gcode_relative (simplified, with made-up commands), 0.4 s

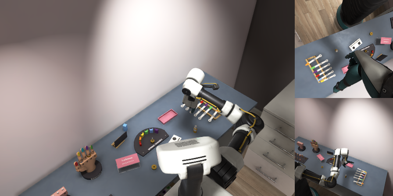R 402 -560 225, 35 -60 -72, -30 65 -69, 72, tips 15 -12 123, 16 106 124, 6 44 74, -10 40 66, -21 39 59. Base. Camera -163 296 1262, 52 -48 -71, -70 -71 -4

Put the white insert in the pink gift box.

G91 G1 X-28.3 Y56.9 Z-61.4 A16.4 B6.2 C16.7 S71.5
